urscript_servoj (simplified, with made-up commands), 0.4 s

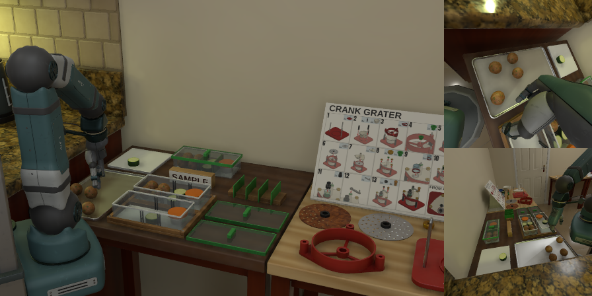R joints -55 -10 136 46 -13, 219 240 100, -14 -45 -88, 34 81 -47, 32, tips 15 14 124, 15 79 126, 6 44 74. Torso joints 487. Base. Camera -136 -1217 797, 43 82 -38, 89 -46 -1
servoj([-0.9605, -0.1803, 2.3652, 0.7974, -0.2332])
rq_move(169)
set_thumb([0.015, 0.014, 0.124])
set_index([0.015, 0.079, 0.126])
set_middle([0.006, 0.044, 0.074])
set_torso([0.487])
set_base([0.000, 0.000, 0.0000])

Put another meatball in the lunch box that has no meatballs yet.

servoj([-1.0303, -0.1248, 2.4234, 0.6535, 0.0257])
rq_move(170)
set_base([0.000, 0.000, 0.0001])
